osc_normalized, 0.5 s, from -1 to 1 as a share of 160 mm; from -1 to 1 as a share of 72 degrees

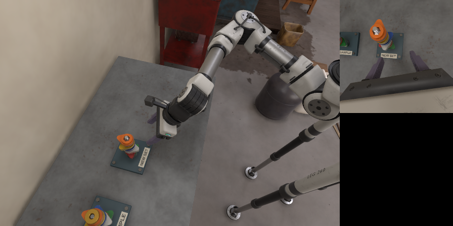R 665 367 141, 44 31 -84, 59 -81 1, 71. Base. Camera 448 601 753, 29 -46 -84, -82 -58 4

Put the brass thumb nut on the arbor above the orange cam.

[-0.004, -0.343, -0.136, -0.083, 0.080, 0.252, -0.31, 0.000, 0.000, 0.000]
